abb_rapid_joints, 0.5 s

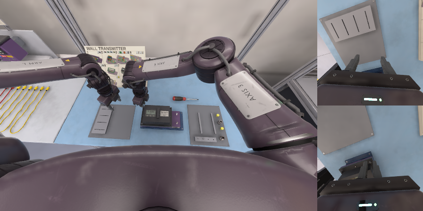R joints 93 -12 -119 68 -63 13 -79, 466 105 103, 1 0 -100, 95 -31 0, 15. L joints 103 53 -122 107 -67 1 28, 447 265 134, 0 -1 -100, 91 -41 0, 64. Torso joints 864. Base. Head 0 60. Camera 124 3 691, 49 0 -87, 0 -100 0
T_ROB_R: MoveAbsJ [93.2,-12.3,-118.5,67.7,-63.3,13.0,-79.3], vmax, fine, tool0;
T_ROB_R: g_MoveTo 14.8;
T_ROB_L: MoveAbsJ [102.9,53.4,-122.0,107.1,-66.8,1.0,27.6], vmax, fine, tool0;
T_ROB_L: g_MoveTo 64.1;
Set_torso [863.6];
Set_base [0.0,0.0,0.0];
Set_head [0.1,60.2];

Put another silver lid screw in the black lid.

T_ROB_R: MoveAbsJ [102.7,-4.5,-110.6,80.6,-70.3,15.6,-70.5], vmax, fine, tool0;
T_ROB_R: g_MoveTo 19.8;
T_ROB_L: MoveAbsJ [102.9,53.3,-122.0,107.0,-66.8,1.0,27.7], vmax, fine, tool0;
